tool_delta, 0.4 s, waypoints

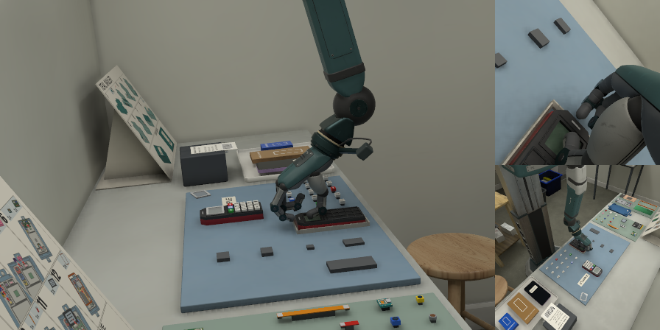R 60 426 1130, -1 100 6, -99 -1 -14, 11, tips 18 28 107, 18 65 108, 6 43 74. Camera 1249, -2 26 96, 100 9 0

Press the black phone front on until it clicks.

R500500500500500500493t500505499i501494500m500500500
